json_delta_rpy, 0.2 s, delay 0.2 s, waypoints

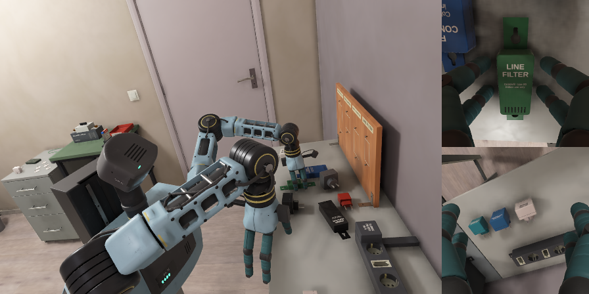R 410 34 226, 0 0 -100, 0 100 0, 112, tips 19 -66 131, 19 66 131, -19 66 131, -19 -66 131. L 300 554 20, 7 4 -100, 45 -89 0, 50, tips 19 33 131, 19 -33 131, -19 -33 131, -19 33 131. Base. Camera 625 -337 688, -54 72 -43, 84 50 -21

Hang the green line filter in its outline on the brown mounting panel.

{"right": {"position": {"x": -0.4, "y": 0.1, "z": 0.4}, "rotation": {"roll": 0.1, "pitch": -0.1, "yaw": 0.0}}, "left": {"position": {"x": -0.1, "y": -0.6, "z": -1.1}, "rotation": {"roll": 0.0, "pitch": -0.1, "yaw": 0.0}, "grip": 0.35, "thumb": {"thumb_x": 0.0, "thumb_y": -5.0, "thumb_z": 0.0}, "index": {"index_x": 0.0, "index_y": 5.9, "index_z": 0.0}, "middle": {"middle_x": 0.0, "middle_y": 5.9, "middle_z": 0.0}, "ring": {"ring_x": 0.0, "ring_y": -5.9, "ring_z": 0.0}}, "base": {"forward": -0.2, "left": -0.1, "turn_left": 0.0}}
